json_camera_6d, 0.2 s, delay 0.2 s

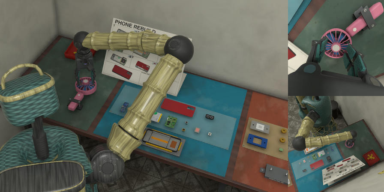R -289 -86 1919, -5 71 71, -98 11 -18, 58. Base. Camera 1388, 6 -71 -70
{"arm": {"position": [-0.289, -0.086, 1.919], "rotation": [0.206, 0.699, -0.685, -0.977, 0.108, -0.184], "gripper": 0.058}, "base": [0.000, 0.000, 0.000]}

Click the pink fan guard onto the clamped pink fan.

{"arm": {"position": [-0.285, -0.128, 1.876], "rotation": [0.206, 0.699, -0.684, -0.977, 0.108, -0.184], "gripper": 0.060}, "base": [0.000, 0.000, 0.000]}
